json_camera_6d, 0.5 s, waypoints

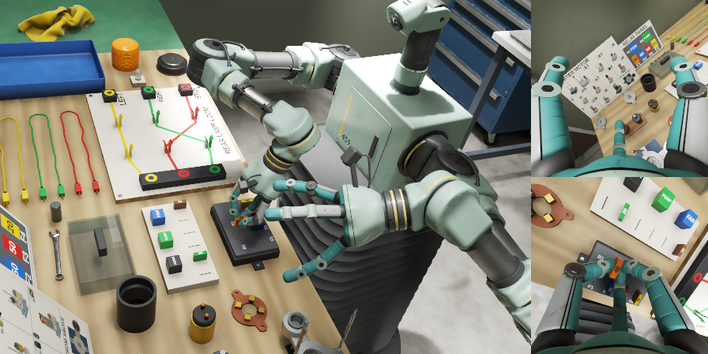R -53 87 1231, -48 74 47, -36 -65 67, 1, tips 0 -15 145, 4 3 146, -5 3 145. L 25 72 854, -98 14 13, 0 -70 71, 142, tips 0 82 147, 71 -41 147, -71 -41 147. Base. Camera 971, 16 -74 -65
{"right": {"position": [-0.053, 0.087, 1.231], "rotation": [-0.800, -0.150, -0.581, -0.361, -0.653, 0.666], "gripper": 0.001, "thumb": [0.000, -0.015, 0.145], "index": [0.004, 0.003, 0.146], "middle": [-0.005, 0.003, 0.145]}, "left": {"position": [0.025, 0.072, 0.854], "rotation": [-0.197, -0.700, -0.687, -0.005, -0.700, 0.714], "gripper": 0.142, "thumb": [0.000, 0.082, 0.147], "index": [0.071, -0.041, 0.147], "middle": [-0.071, -0.041, 0.147]}, "base": [0.000, 0.000, 0.000]}

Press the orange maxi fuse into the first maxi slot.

{"right": {"position": [-0.001, 0.110, 1.262], "rotation": [-0.802, -0.147, -0.579, -0.360, -0.654, 0.665], "gripper": 0.051, "thumb": [0.000, 0.021, 0.118], "index": [-0.035, -0.021, 0.097], "middle": [0.033, -0.019, 0.099]}, "left": {"position": [0.025, 0.072, 0.854], "rotation": [-0.198, -0.700, -0.686, -0.005, -0.699, 0.715], "gripper": 0.142, "thumb": [0.000, 0.082, 0.147], "index": [0.071, -0.041, 0.147], "middle": [-0.071, -0.041, 0.147]}, "base": [0.000, 0.000, 0.000]}
